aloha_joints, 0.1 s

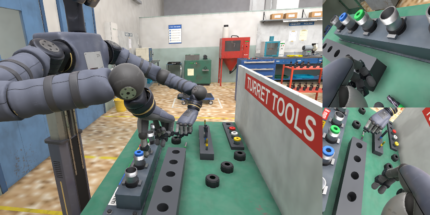R joints 50 71 -47 99 108 -74 -55, 479 -327 230, 0 0 -100, 26 96 0, 52, tips 15 13 125, 23 80 125, 6 80 126, -10 41 66, -21 39 59. L joints 57 30 -73 79 99 -74 -79, 490 80 71, 1 0 -100, 45 89 0, 17, tips 16 -23 106, 17 -68 108, 6 -44 75, -10 -40 66, -21 -39 60. Torso joints 811. Base. Camera 646 -811 494, -27 92 -29, 96 27 -4
[1.001, 0.525, -1.270, 1.372, 1.727, -1.289, -1.372, 0.18, 0.016, -0.023, 0.106, 0.017, -0.068, 0.108, 0.006, -0.044, 0.075, -0.010, -0.040, 0.066, -0.021, -0.039, 0.060, 0.875, 1.234, -0.818, 1.721, 1.890, -1.293, -0.956, 0.54, 0.015, 0.013, 0.125, 0.023, 0.080, 0.125, 0.006, 0.080, 0.126, -0.010, 0.041, 0.066, -0.021, 0.039, 0.059, 0.811, 0.000, 0.000, 0.000]

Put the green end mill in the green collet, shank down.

[1.084, 0.379, -1.342, 1.169, 1.771, -1.554, -1.787, 0.16, 0.017, -0.023, 0.106, 0.017, -0.066, 0.107, 0.005, -0.044, 0.074, -0.010, -0.040, 0.065, -0.021, -0.040, 0.060, 0.874, 1.234, -0.818, 1.721, 1.891, -1.291, -0.958, 0.54, 0.015, 0.014, 0.125, 0.023, 0.080, 0.125, 0.006, 0.080, 0.126, -0.010, 0.041, 0.066, -0.021, 0.039, 0.059, 0.812, 0.000, 0.000, 0.000]
